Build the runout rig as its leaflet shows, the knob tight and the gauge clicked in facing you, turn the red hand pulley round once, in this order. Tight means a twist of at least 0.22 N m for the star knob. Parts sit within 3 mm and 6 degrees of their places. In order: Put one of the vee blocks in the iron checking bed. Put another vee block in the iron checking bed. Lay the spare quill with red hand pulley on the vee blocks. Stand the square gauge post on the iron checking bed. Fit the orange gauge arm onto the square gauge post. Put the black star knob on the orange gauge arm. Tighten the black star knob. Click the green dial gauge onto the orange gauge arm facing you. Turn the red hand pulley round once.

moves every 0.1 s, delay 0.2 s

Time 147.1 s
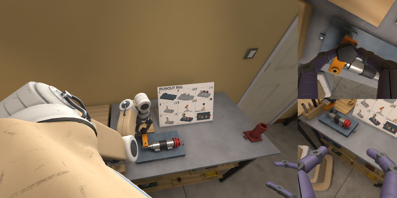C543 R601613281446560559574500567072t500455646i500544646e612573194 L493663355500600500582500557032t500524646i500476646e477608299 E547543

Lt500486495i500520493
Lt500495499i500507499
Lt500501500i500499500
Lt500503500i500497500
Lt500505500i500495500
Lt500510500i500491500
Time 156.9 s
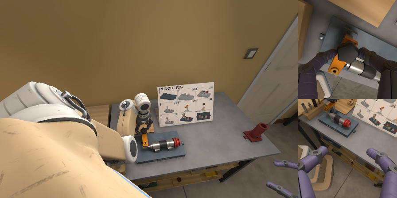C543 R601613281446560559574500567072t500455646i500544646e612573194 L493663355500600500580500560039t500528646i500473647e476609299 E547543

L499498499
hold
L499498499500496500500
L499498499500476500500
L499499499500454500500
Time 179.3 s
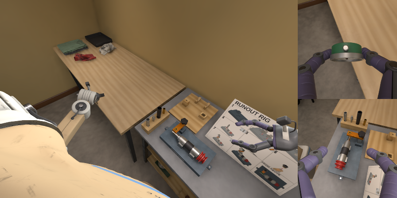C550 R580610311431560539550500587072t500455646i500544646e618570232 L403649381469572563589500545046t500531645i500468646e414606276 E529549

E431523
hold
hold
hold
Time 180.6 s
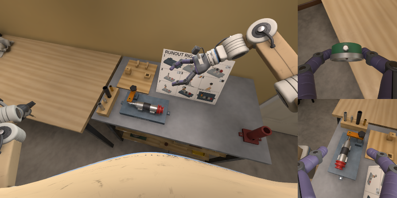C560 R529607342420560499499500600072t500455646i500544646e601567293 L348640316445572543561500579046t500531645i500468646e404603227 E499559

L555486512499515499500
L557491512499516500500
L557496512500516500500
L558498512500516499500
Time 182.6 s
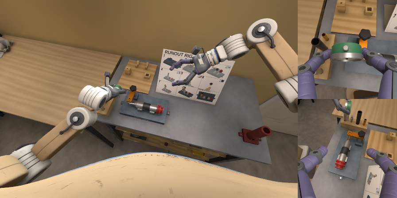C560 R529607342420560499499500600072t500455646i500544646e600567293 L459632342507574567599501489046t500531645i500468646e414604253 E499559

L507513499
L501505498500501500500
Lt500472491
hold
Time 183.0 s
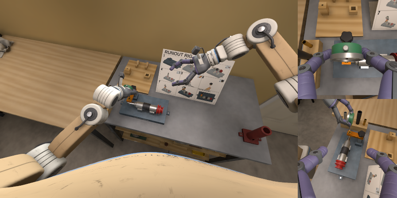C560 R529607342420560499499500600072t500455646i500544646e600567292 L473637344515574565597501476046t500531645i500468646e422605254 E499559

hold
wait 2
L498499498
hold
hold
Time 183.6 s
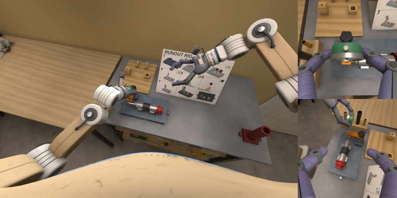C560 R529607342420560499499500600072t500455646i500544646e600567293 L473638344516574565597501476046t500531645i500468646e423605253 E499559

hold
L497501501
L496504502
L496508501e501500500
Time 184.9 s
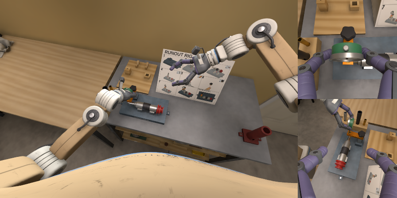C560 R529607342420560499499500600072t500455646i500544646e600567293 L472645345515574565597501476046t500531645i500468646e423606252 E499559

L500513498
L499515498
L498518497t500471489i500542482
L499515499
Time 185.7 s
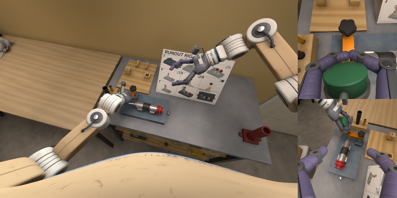C560 R529607342420560499499501600072t500455646i500544646e600567292 L472653345516574565597501476000t500509638i500498636e424606251 E499559

L500504500t500504505i500491508
Lt500502504i500492507
L499498499t500500503i500494506
Lt500497501i500500502
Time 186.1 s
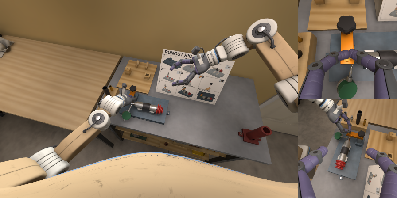C560 R529607342420560499499500600072t500455646i500544646e600567293 L472656345515574565597501476000t500509643i500497641e425606251 E499559

Lt500496501i500503501
Lt500496500i500504500
Lt500488494i500518491
L499494499t500477487i500532480
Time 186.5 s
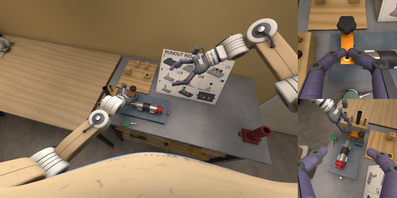C560 R529607342420560499499500600072t500455646i500544646e600567293 L472656345515574565597501476000t500509646i500492647e425606251 E499559

L499487499t500477486i500533478
L499482498t500484491i500524486
L499481498t500492495i500515492
L498481498t500499499i500505498
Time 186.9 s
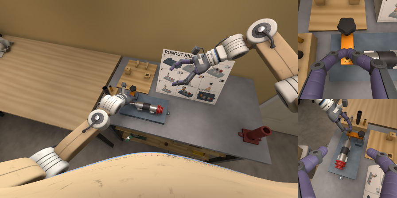C560 R529607342420560499499500600072t500455646i500544646e600567293 L472654345516574565597501476000t500505645i500495646e425606251 E499559

L498481499t500500499i500502499
L499481499
L499480499t500499499
L499480498
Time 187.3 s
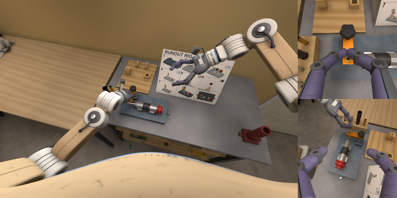C560 R529607342420560499499500600072t500455646i500544646e600567293 L472647345516574565597501476000t500507645i500494646e424606251 E499559

L499482498
L499486499t500498499
L499492499
hold
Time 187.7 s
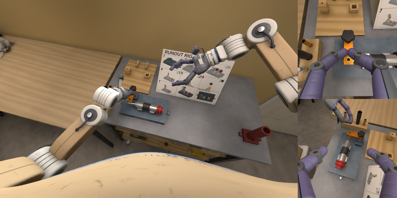C560 R529607342420560499499500600072t500455646i500544646e600567293 L472639345516574565597501476000t500508645i500494646e423606252 E499559

hold
hold
hold
hold
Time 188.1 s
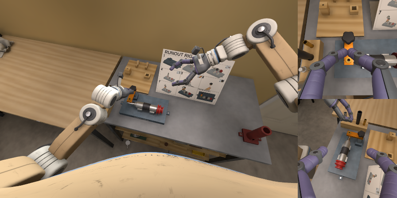C560 R529607342420560499499500600072t500455646i500544646e600567293 L472638345516574565597501476000t500508645i500494646e423606252 E499559

hold
B500501502
B499505510
B498513525
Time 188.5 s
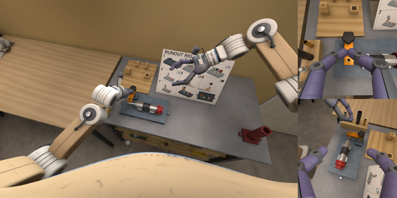C560 R529607342420560499499500600072t500455646i500544646e600567293 L472638345515574565597501476000t500508645i500494646e423606252 E499559

Li500503498 B496522541
B494528554
B493534564
Li500503499 B492538573
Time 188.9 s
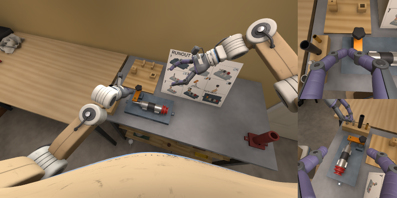C560 R527607342420560499499500600072t500455646i500544646e598567292 L470637345515574565597501476000t500508645i500494646e421606252 E499559

Lt500498499 B491540577
B491539576
B492538572
B494532562
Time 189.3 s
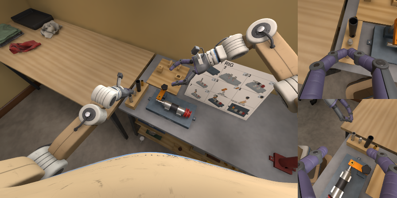C560 R528607342420560499499500600072t500455646i500544646e600567292 L471638344516574565597501476000t500507645i500494646e423606251 E499559

B495527551
B496519537
B498511520
Li500504499 B500506511
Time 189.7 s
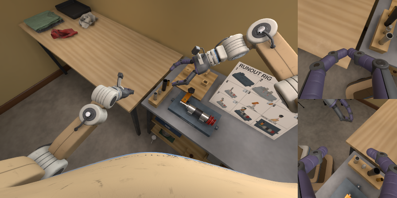C560 R529607342420560499499500600072t500455646i500544646e602567292 L472638345516574565597500476000t500507645i500494646e424606252 E499559

B503508516
B505515530
Lt500497499 B507523544
B509531558
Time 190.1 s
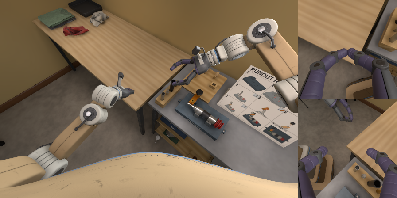C560 R529607342420560499499500600072t500455646i500544646e599567294 L472637345516574565597501476000t500507645i500494646e423606252 E499559

B510535567
B510538573
B510540575
B510539574
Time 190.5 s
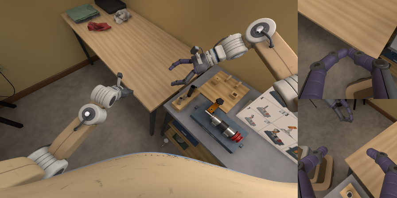C560 R528607342420560499499500600072t500455646i500544646e599567293 L471638345516574565597501476000t500507645i500494646e423606251 E499559

B510536569
B509531559
Lt500498499 B507524546
B505516531
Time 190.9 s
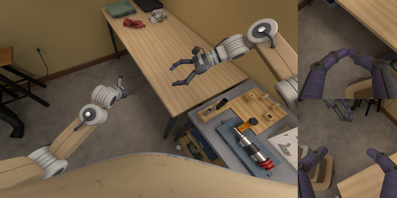C560 R529607342420560499499500600072t500455646i500544646e597567295 L472638345516574565597501476000t500507645i500494646e421606251 E499559

B502508515
hold
hold
hold
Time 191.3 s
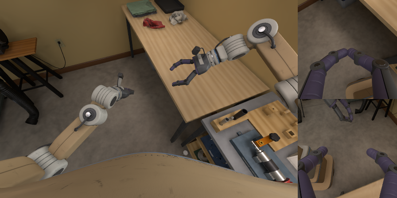C560 R529607342420560499499500600072t500455646i500544646e602567292 L472638344516574565597500476000t500507645i500494646e425606252 E499559

hold
hold
hold
hold
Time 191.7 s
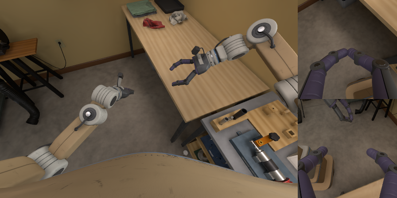C560 R529607342420560499499500600072t500455646i500544646e600567293 L472638345515574565597501476000t500508645i500494646e423606252 E499559

hold
R499499498
R497502499503499500500
R494509499507498500500
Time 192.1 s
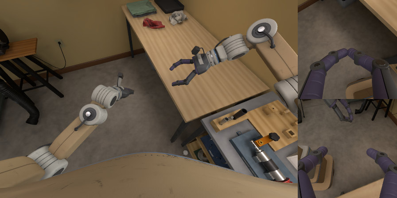C560 R529607342420560499499500600072t500455646i500544646e600567293 L472638345516574565597501476000t500508645i500494646e423606252 E499559

R491518500512497499500e494516493
R488526500517496498500e492524489
R486531501522496498500e491531483
R487536501524497496500e491535477
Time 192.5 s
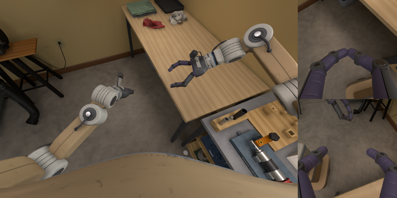C560 R527611342420560502497492600071t500455646i500543646e600570291 L472638345515574565597501476000t500508645i500494646e423606252 E499559

R490541500527498494500e490539469
R495544498527500490500e489541462
R503547494526502486500e489541454
R514548489523503482500e488539448
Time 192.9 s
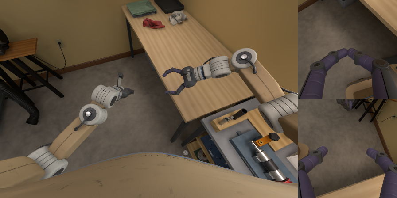C560 R522626344423561518490461591071t500455646i500543646e596584282 L472638345515574565597501476000t500508645i500494646e423606252 E499559

R526551482519504478500e488536441 Li500503498
R538553472513504475500e488530437
R547553461507504472500e488523435
R554551450501503471500e487516434 Li500503499
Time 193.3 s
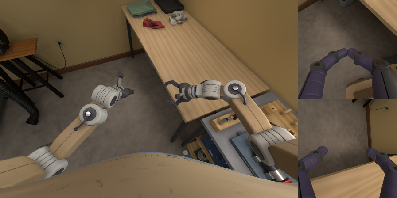C560 R526643342436567538481439577071t500455646i500543646e592600262 L472638345516574565597501476000t500508645i500494646e424606252 E499559

R557546441494502472500e488509438
R556540433489501473500e489504442
R552532431487499476500e490499448
R547524431485499480500e491496454
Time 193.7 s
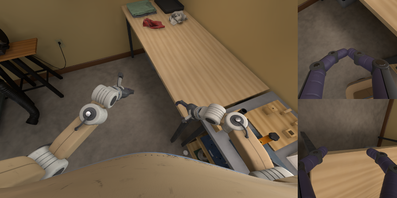C560 R549668323469585543459447574071t500455646i500543646e587607236 L472638345515574565597501476000t500507645i500494646e424606253 E499559

R538515440486499485500e494494464
R529510451488499489500e496495473
R518505467492499493500e498496484
R510502482495499496500e500498492
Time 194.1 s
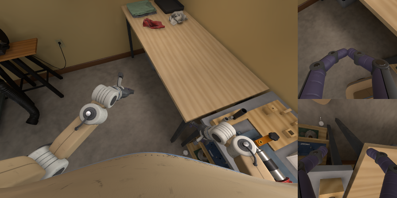C560 R567678298492596527447472580071t500455646i500543646e583605217 L472638345515574565597501476000t500507645i500494646e424606253 E499559

R503499494498500498500e501499498
Re501500501
hold
R500499499
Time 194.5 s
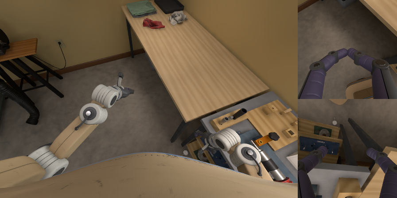C560 R574681287499598517444485581071t500455646i500543646e583604213 L472638346515574565597501476000t500507645i500494646e424606253 E499559

hold
R500502499 L500501499e503503499
R500505499e500506501 L500505499e506508497
R499508499e500511500 L500509499e508512496
R499511499e500514500 L499512499t500497499e508515496
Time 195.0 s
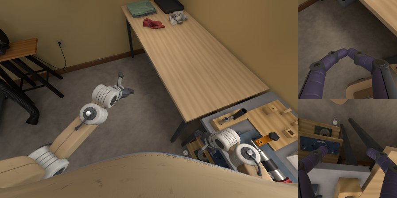C560 R574681287500598517444485582071t500455646i500543646e583604213 L472638346515574565597501476000t500507645i500494646e424606253 E499559

R499515499e501517501 L499514499e507518497
R500519499e501520501 L499518499e506521497
R500522499e501522501 L500521499e506523497
R499524499e502522502 L500524499e507523497
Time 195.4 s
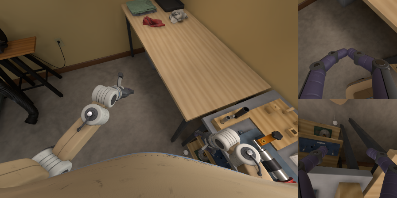C560 R574681287500598517444485582071t500455646i500543646e583604213 L472638346516574565597501476000t500507645i500494646e427606251 E499559

R499525499e503522502 L499526499e507523496
R499524499e502522502 L499524499e506523497
R500522499e501522501 L500523499t500498499e505523498
R500521499e501522501 L500521499e504523499
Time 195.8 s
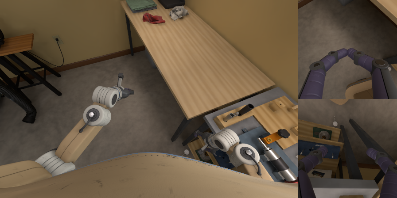C560 R574682286500599517444486582071t500455646i500543646e584605213 L472639346516574565597501476000t500507645i500494646e430608249 E499559

R500520499e500522501 L499520499e504522499
R499521499e500523501 L499521499e504523498
R499521500e500523501 L499521499e504523499
R500521500e501523501 L500522498e504523499
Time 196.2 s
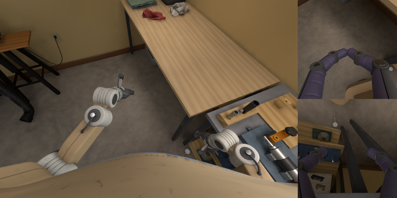C560 R574682286500599517444486582071t500455646i500543646e585604213 L472639345515574565597501476000t500507645i500494646e432607249 E499559

R500520499e500523500 L500521499e503523499
R500521499e500523500 L499521499e503523499
R499522499e500522501 L499521499e504522499
R499522499e501522501 L499522499e504522499
